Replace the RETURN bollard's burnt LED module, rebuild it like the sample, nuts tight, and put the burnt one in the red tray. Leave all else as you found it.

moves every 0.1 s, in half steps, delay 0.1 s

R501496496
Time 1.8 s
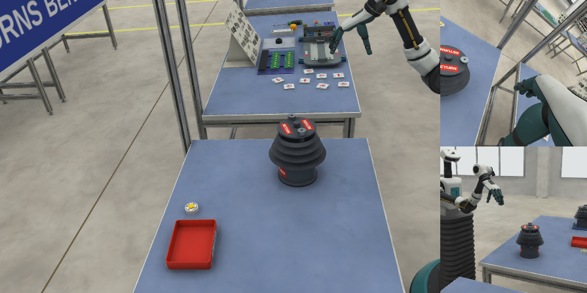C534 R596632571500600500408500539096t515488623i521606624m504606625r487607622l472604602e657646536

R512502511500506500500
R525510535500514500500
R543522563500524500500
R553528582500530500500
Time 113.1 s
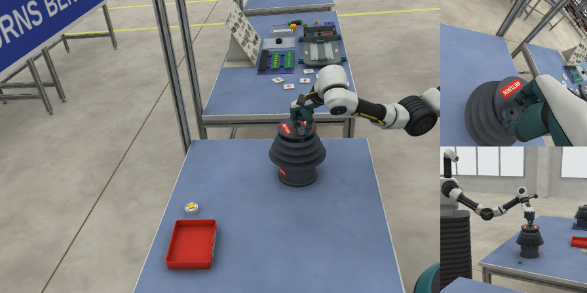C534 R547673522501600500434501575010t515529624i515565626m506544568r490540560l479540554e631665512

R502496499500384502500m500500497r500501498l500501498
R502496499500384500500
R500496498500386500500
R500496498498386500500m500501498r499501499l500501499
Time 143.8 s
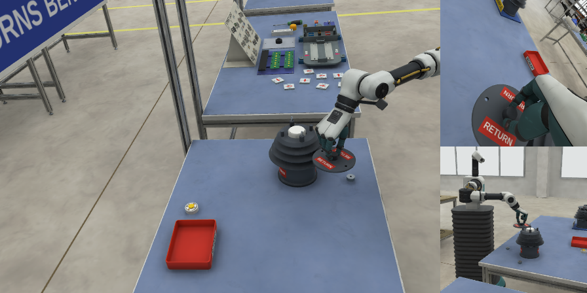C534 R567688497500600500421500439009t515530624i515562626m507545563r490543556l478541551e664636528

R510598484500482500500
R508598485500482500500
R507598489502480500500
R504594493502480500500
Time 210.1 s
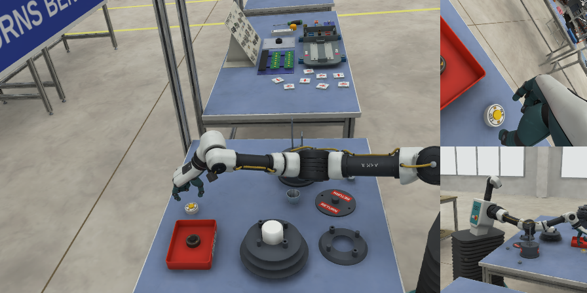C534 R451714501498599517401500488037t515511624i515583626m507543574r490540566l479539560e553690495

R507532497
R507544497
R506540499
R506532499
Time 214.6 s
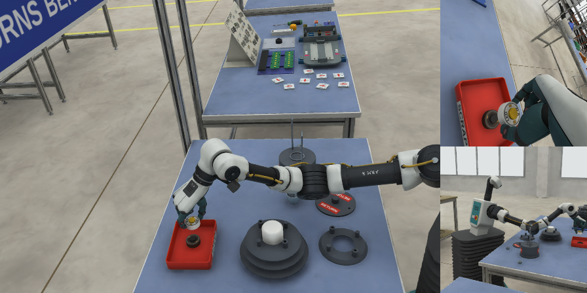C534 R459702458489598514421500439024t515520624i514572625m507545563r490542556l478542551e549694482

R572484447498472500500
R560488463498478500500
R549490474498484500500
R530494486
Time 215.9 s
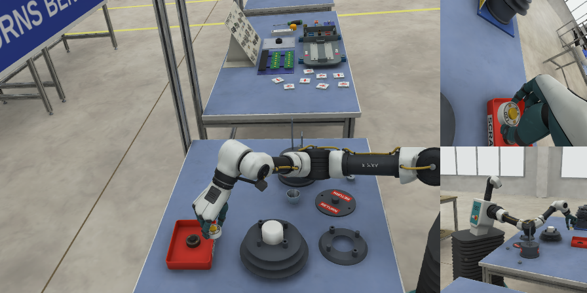C534 R474699447487599511435500424024t515520624i515572625m507545563r490543556l478542551e554689498

R505450503e500478475
R504444501500502502500e499472469
R504436501e498468465
R504442501e499466467
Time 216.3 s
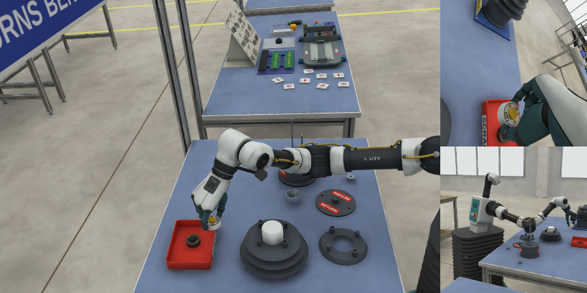C534 R474689447486598511435499424024t515520624i515572625m507545563r490543556l478542551e554683493

R504448501e501464471
R502454499e502462476
R502452500e503458478
R504448499e503456478
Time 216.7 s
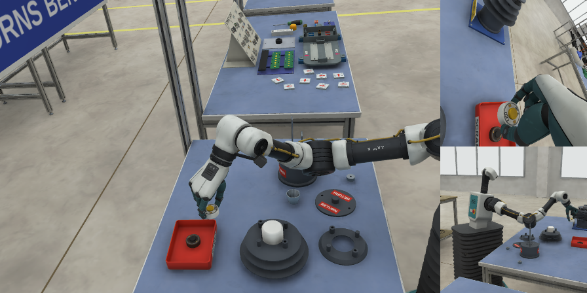C534 R474680447486598511434499425024t515520624i515572625m507545563r490543556l478542551e554678489

R504450501e504456482
R504452499e504456482
R502452499e504454482
R502452499e504452482
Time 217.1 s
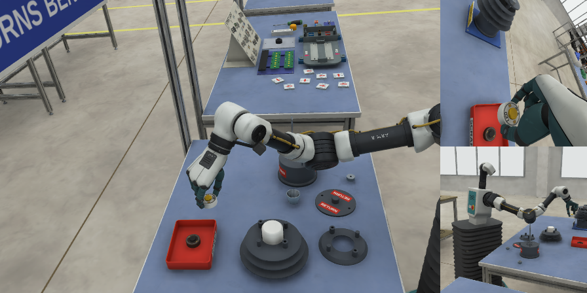C534 R474671447486598511434499424024t515520624i515572625m507545563r490543556l478542551e555669486

R504448501e504450484
R504452501e503452486
R504454501500500500500e503454488
R502458499e503454488
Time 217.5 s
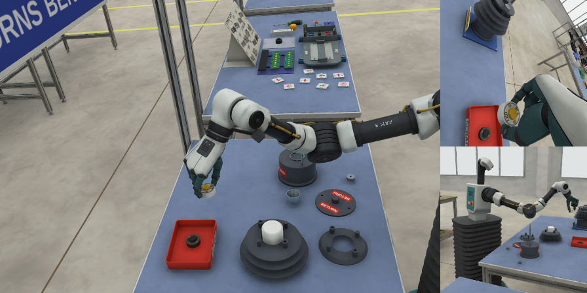C534 R474662447486598511434499425024t515520624i515572625m507545563r490543556l478542551e556660483

R504458499e504454491
R504454499e502452490
R504458499e504454491
R502468499500500500500e505458495
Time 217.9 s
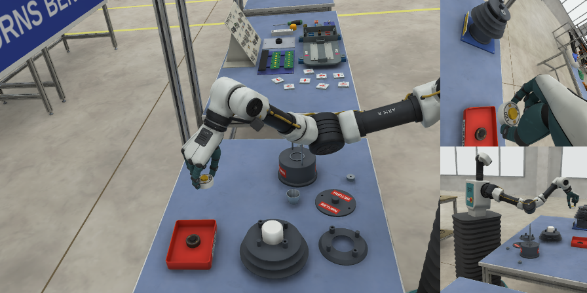C534 R474654447486598511434499424024t515520624i515572625m507545563r490543556l478542551e557651481

R502480500e504470499
R504492501
R504498501
hold
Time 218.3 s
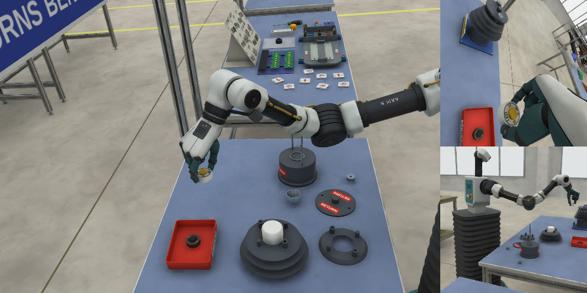C534 R474651447487599511434500424024t515520624i515572625m507545563r490543556l478542551e558646481

R504490501500500500500
hold
hold
B500502495
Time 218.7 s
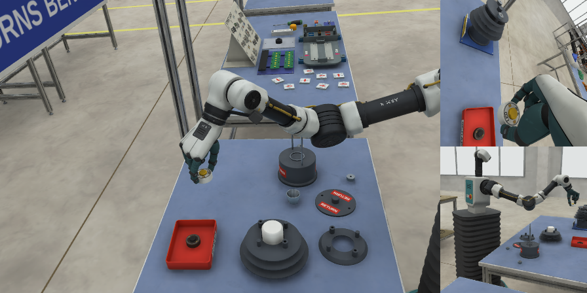C534 R474650447487599511434500424024t515520624i515572625m507545563r490543556l478542551e558646481

B500507485
B500514472
B500521459
B500526448
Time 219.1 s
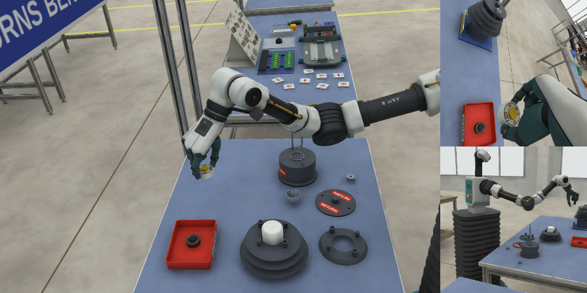C534 R475651453488599511432500427024t515520624i515572625m507545563r490543556l478542551e561646484

B500531438
B501535431
B502538423
B502540419
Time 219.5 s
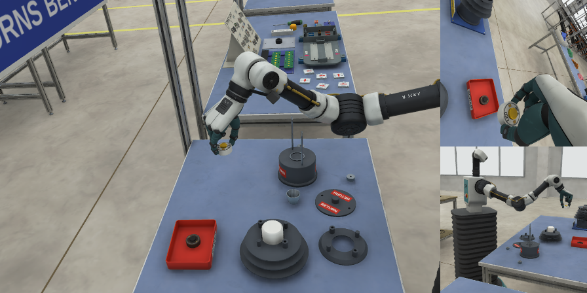C534 R489650478490599514420500439024t515520624i515572625m507545563r490543556l478542551e578646494

B502540418
B502540419
B502539422
B501536428
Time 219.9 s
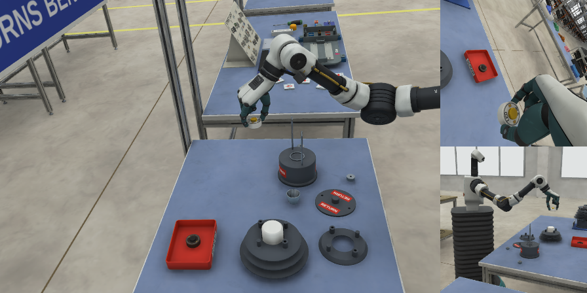C534 R513650508493599515409500459024t515520624i515572625m507545563r490543556l478542551e602646503

B500532435
R500498500 B500527444
B500522454
B500516467
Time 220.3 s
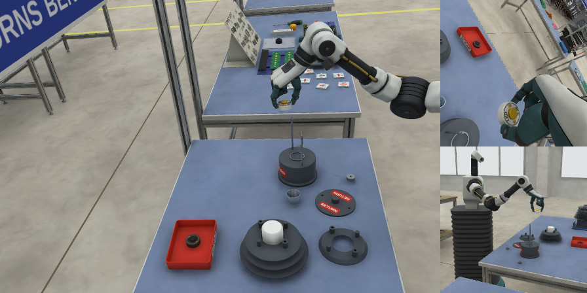C534 R537650528496599517403500477024t515520624i515572625m507545563r490543556l478542551e624646506

B500510480
hold
hold
hold
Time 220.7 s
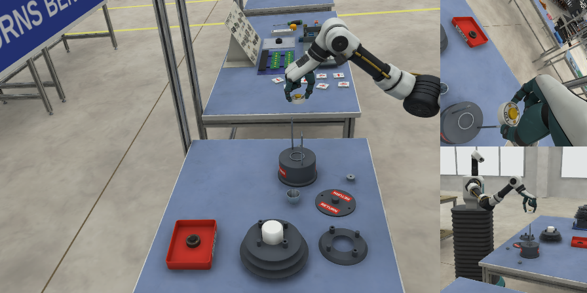C534 R546650534497599517401500484024t515520624i515572625m507545563r490543556l478542551e632646506

hold
hold
hold
hold
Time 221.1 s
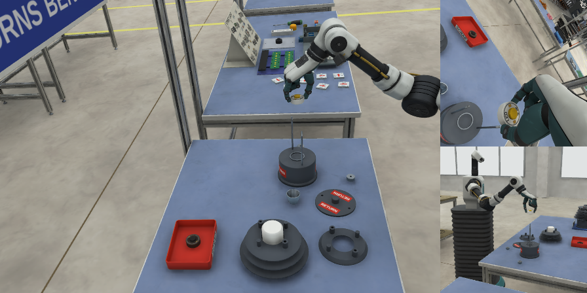C534 R546650534497599517401500484024t515520624i515572625m507545563r490543556l478542551e632646506

hold
R502520499
R502544499
R502564499
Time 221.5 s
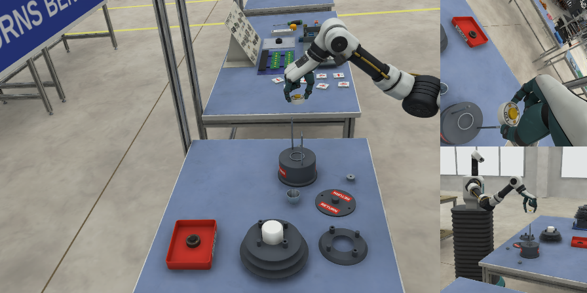C534 R546653534497599517401500484024t515520624i515572625m507545563r490543556l478542551e634648507

R502564499
R500554498
R501538496500498500500
R503518497
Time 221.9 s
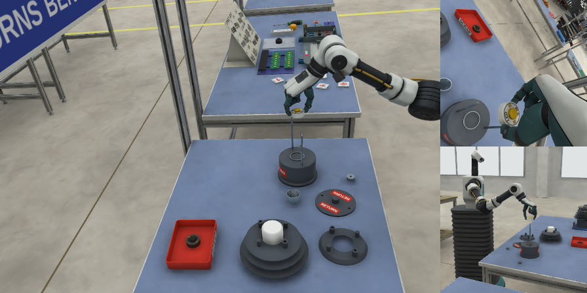C534 R545664534497599517401500484024t515520624i515572625m507545563r490543556l478542551e638652509

hold
hold
R502496499
hold
R502504499
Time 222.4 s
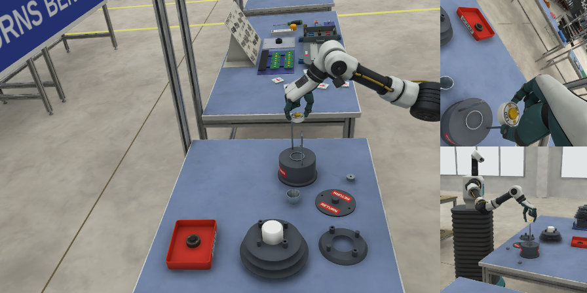C534 R545667534497599517401500483024t515520624i515572625m507545563r490543556l478542551e639653509

R503518497
R505534497
R504544499
R502556499
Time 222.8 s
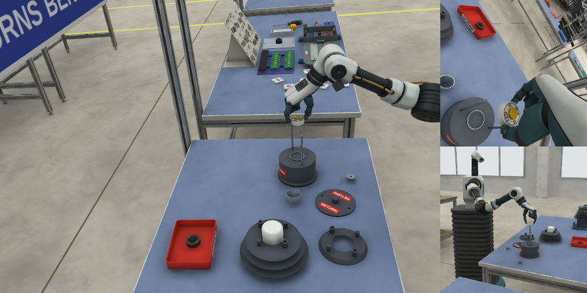C534 R545671534497599517401500483024t515520624i515572625m507545563r490543556l478542551e640654509

R502570499
R503576497
R502576499
R502566499
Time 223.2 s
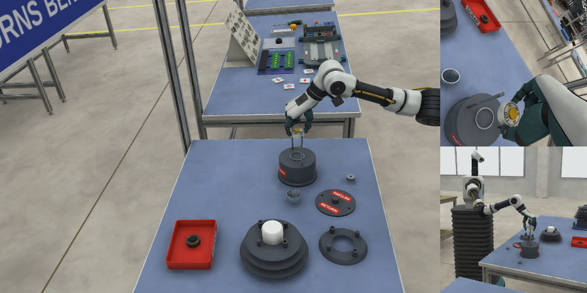C534 R545684534497599517401500483024t515520624i515572625m507545563r490543556l478542551e644659509

R502554499
R503538497
R503524497
R504512499
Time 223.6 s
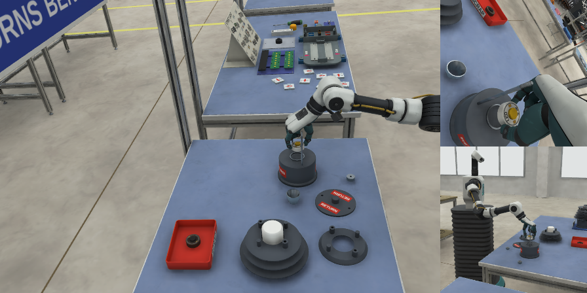C534 R545697534497599517401500483024t515520624i515572625m507545563r490543556l478542551e645663507

hold
hold
hold
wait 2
R500494498
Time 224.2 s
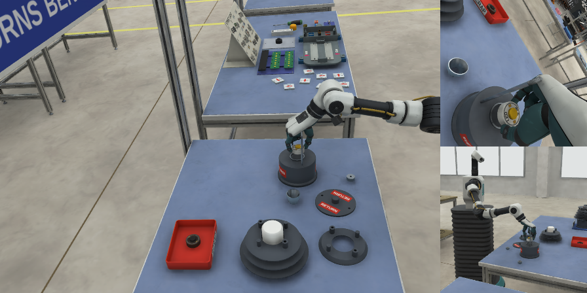C534 R546699534497599517401500483024t515520624i515572625m507545563r490543556l478542551e645664507

R498494500
hold
hold
hold
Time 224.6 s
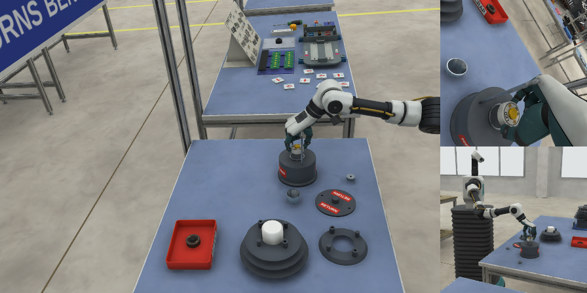C534 R545699534497599517401500483024t515520624i515572625m507545563r490543556l478542551e645664506

R504510499
R504524499
R504530499
R502522499
R502510499
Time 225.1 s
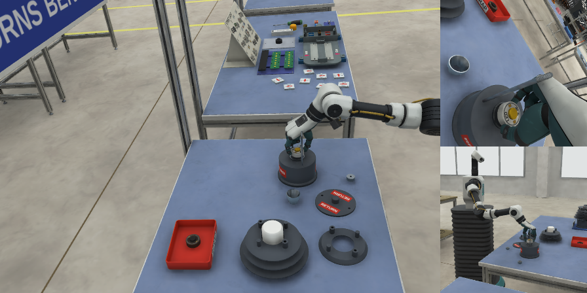C534 R545703534497599517401500483024t515520624i515572625m507545563r490543556l478542551e645665506

hold
hold
R502492499
R502488499
hold
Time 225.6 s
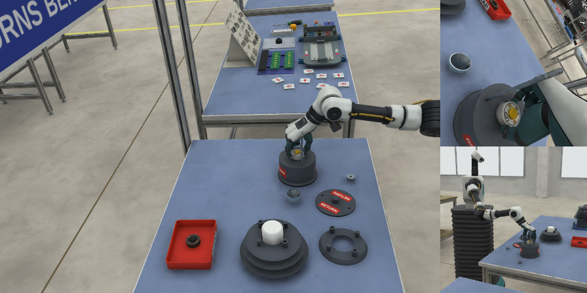C534 R545704534497599517401500483024t515520624i515572625m507545563r490543556l478542551e645665505

R503492497
R503500497
R502504499
R502502499
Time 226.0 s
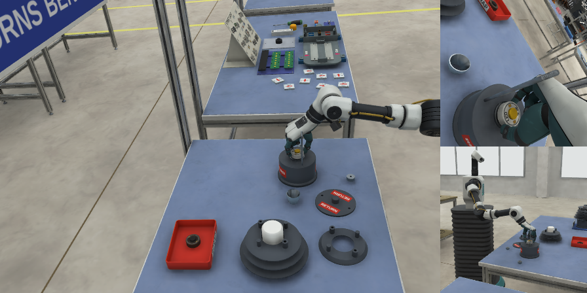C534 R545704534497599517401500483024t515520624i515572625m507545563r490543556l478542551e645665505

hold
hold
hold
R502492499
R502488499
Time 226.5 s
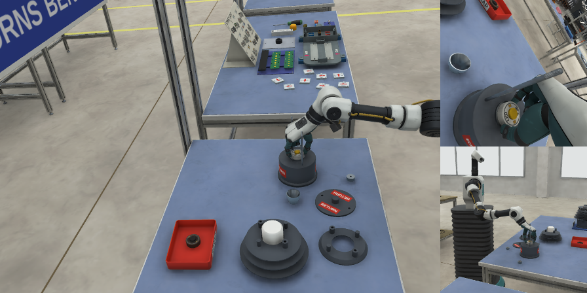C534 R545705534497599517401500483024t515520624i515572625m507545563r490543556l478542551e645665505

hold
R503490497
R503500497
R502504499
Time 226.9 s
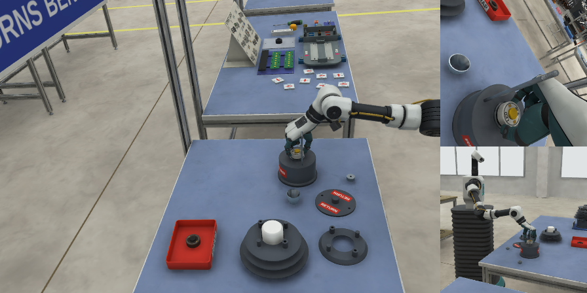C534 R545704534497599517401500483024t515520624i515572625m507545563r490543556l478542551e645665505

R502502499
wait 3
R502498499
hold
hold
R503502497
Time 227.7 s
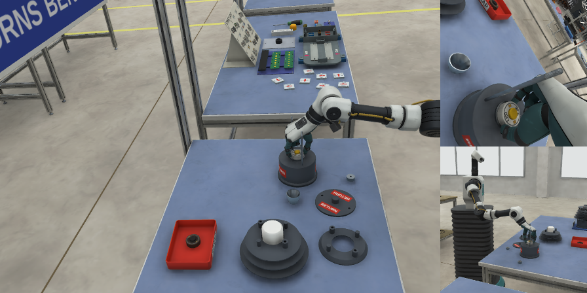C534 R545705534497599517401500483024t515519624i516572625m507545563r490543556l478542551e644665505

R503508497
R503512497
R502512499
R502510499
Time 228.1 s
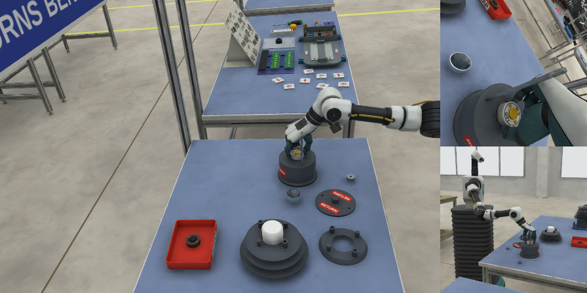C534 R545705534497598517401500483024t514519624i515572625m507545563r490543556l478542551e644666504

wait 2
R502504499t501511498i501488497
R502498499t500501500i500500501
R502490499t500498500i500502500
R504482499t500496500i500504500
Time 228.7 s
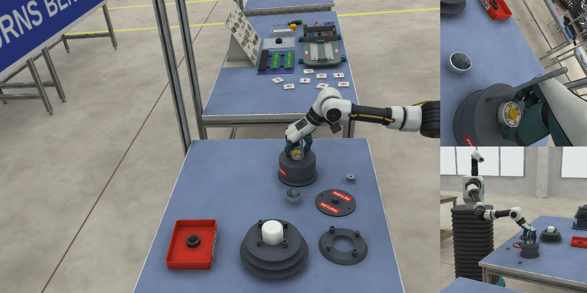C534 R545705534497599517401500483026t514518624i515573626m507545563r490543556l478542551e644666505

R504470499t500495500i500506500m500499503r500499502l500499501
R503464497t501496500i500506500m500499506r500500504l501497503
R503472497t501499500i500503500r500499504l501498505
R502486499m500500506
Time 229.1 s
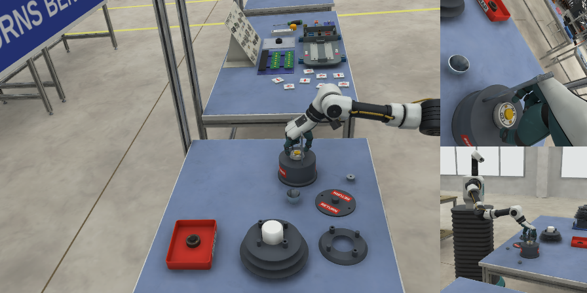C534 R545701534497599517401500483033t514513624i515579626m507544567r490543559l479540553e645664506

Rm500500506r500497504l500500502
Rr500498504l500500502
Rr500499504
Rt500512500i500488500m500500501r500500503l500500504
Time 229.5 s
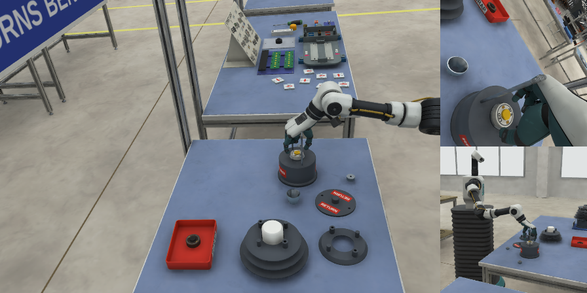C534 R545700534497599517401500483032t515514624i515580626m507544573r490540563l479539556e644664506

R502496500
Rt500511500i500487500
Rt500503500
Rt500503500
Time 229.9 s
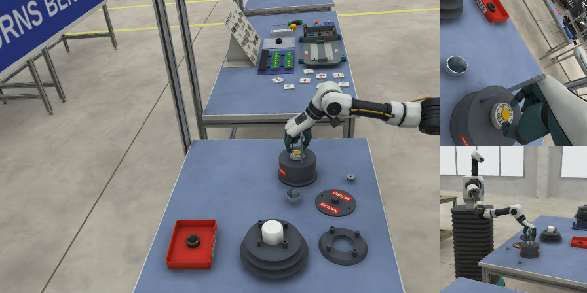C534 R545700535497599517401500483016t515525624i515568626m507544574r490540566l478539560e644664506

Rt500503500
R502498499t501505499i501494498l501500499
R502502499t500502500i500500499l501500500
R502504499i500501500
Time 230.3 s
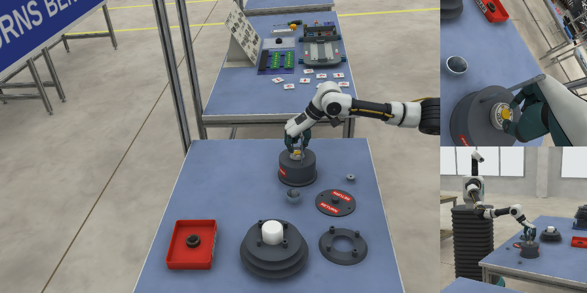C534 R545701535497599517401500483010t515529624i515563625m507544574r490540566l479539560e644664506

hold
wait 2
R503496497
R503502497
R503508497
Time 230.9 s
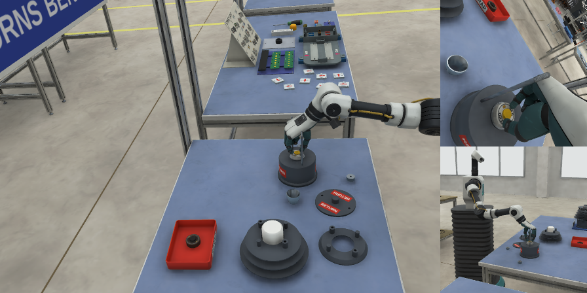C534 R545702535497599517401500483010t515529624i515564625m507544574r490540566l479539560e644664505

R502512499
R502518499
R502524499
R502530499
